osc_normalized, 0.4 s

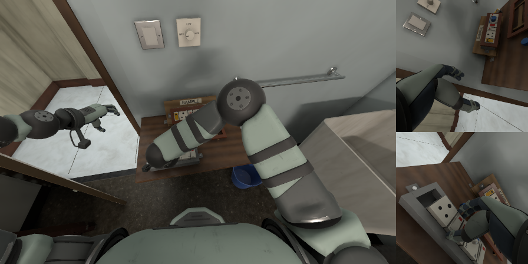R 403 107 887, 1 -3 -100, 98 19 0, 41, tips 12 4 104, 19 58 105, 2 57 105, -9 36 47. L 480 322 1040, 32 7 -94, -83 49 -25, 66, tips 12 0 104, 19 -79 105, 5 -79 105, -9 -34 55. Base. Head -3 54. Camera 128 -1 1432, 59 -3 -81, -5 -100 0

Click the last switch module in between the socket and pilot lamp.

[-0.028, -0.008, 0.008, 0.000, 0.000, 0.000, -0.12, 0.002, -0.022, -0.006, 0.004, 0.028, -0.001, 0.000, 0.021, 0.000, 0.000, 0.000, 0.000, -0.003, 0.000, 0.001, 0.000, 0.000, 0.000, -0.65, 0.000, 0.000, 0.000, 0.000, 0.000, 0.000, 0.000, 0.000, 0.000, 0.000, 0.000, 0.000, 0.000, 0.000, 0.000, 0.000, 0.000]
